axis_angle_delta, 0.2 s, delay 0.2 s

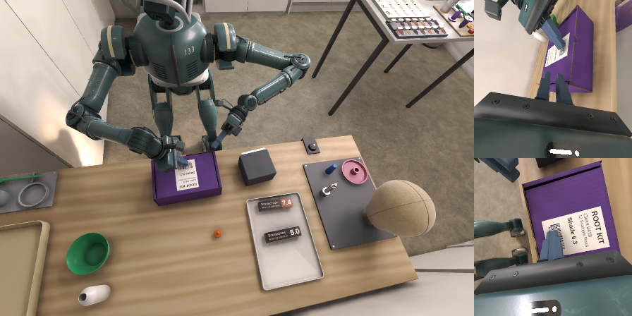R 520 -8 98, 0 50 -87, 100 2 1, 0. L 476 110 127, 65 -70 -29, -42 -1 -91, 12. Base. Camera 883 52 853, -42 16 -89, 18 98 9

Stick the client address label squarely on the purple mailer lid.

right position: 0.0 0.0 -0.5; rotation: 0.24 0.69 0.68 0.2; gripper: 0.0
left position: 0.7 4.2 1.0; rotation: -0.74 -0.29 0.61 0.1
base: 0.0 0.0 0.0
